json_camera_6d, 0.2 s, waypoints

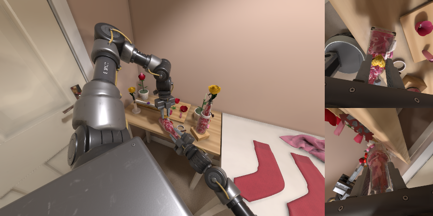R 67 147 637, -47 -43 77, -51 85 16, 36. L 19 47 677, 5 84 54, 90 -27 35, 28. Base. Head 54 39. Camera 567, 0 -78 -63
{"right": {"position": [0.067, 0.147, 0.637], "rotation": [0.719, 0.320, 0.617, -0.510, 0.846, 0.156], "gripper": 0.036}, "left": {"position": [0.019, 0.047, 0.677], "rotation": [-0.440, -0.466, 0.767, 0.896, -0.274, 0.348], "gripper": 0.028}, "base": [0.000, 0.000, 0.000], "head": [0.942, 0.683]}

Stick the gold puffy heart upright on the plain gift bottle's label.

{"right": {"position": [0.067, 0.147, 0.637], "rotation": [0.719, 0.320, 0.617, -0.510, 0.846, 0.155], "gripper": 0.027}, "left": {"position": [0.020, 0.057, 0.682], "rotation": [-0.432, -0.481, 0.763, 0.901, -0.270, 0.341], "gripper": 0.025}, "base": [0.000, 0.000, 0.000], "head": [0.942, 0.683]}
